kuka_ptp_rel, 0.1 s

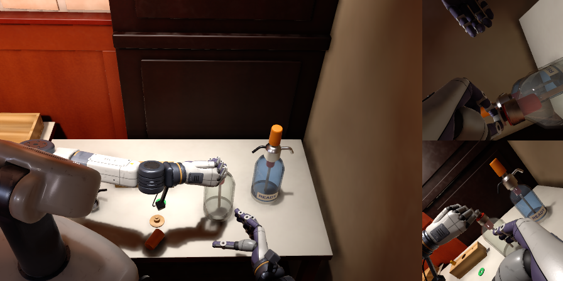R joints 46 79 -84 122 -113 -19 -101, 450 -168 950, 9 98 -17, 100 -9 0, 96, tips 15 -12 123, 21 106 124, 4 106 125, -13 107 122, -28 104 102. L joints 64 27 -82 106 -3 -37 -7, 617 -62 984, 96 -7 -26, 6 100 -3, 0, tips 16 -37 124, 16 -59 125, 7 -45 63, -10 -43 56, -22 -41 51. Torso joints 676. Base. Camera -170 -382 1884, 66 30 -69, 44 -90 4

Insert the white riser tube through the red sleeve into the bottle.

L: PTP_REL {A1 -0.18, A2 0.01, A3 0.02, A4 -0.08, A5 -0.20, A6 0.11, A7 0.04}
